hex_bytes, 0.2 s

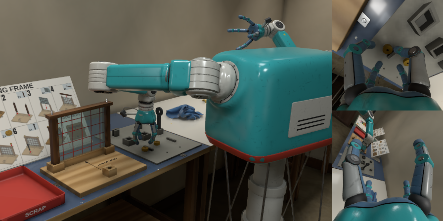R 336 148 1691, -89 7 -46, -46 -7 88, 126, tips 0 -73 123, 72 0 123, 0 72 123, -72 0 123. L -63 548 1365, 0 100 0, -74 0 67, 40, tips 0 27 123, 42 0 123, 0 -27 123, -42 0 123. Base. Camera 599, 1 30 95, 100 -4 0

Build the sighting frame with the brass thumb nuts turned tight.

8008008008008008000008008008008008008008008008008008008008007FC81F800800800AF8800800800800800800800800800800800800800800800
